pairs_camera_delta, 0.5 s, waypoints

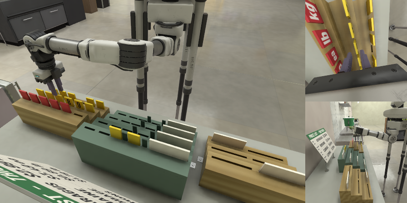R -421 -48 793, -1 77 64, 35 -60 72, 25. Base. Camera 623, 1 -77 -64

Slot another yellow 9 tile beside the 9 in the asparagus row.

position x=-6 y=+24 z=+28 rotation rx=-0.1 ry=-0.2 rz=+0.3 | base forward=+0 left=+0 turn_left=+0.0
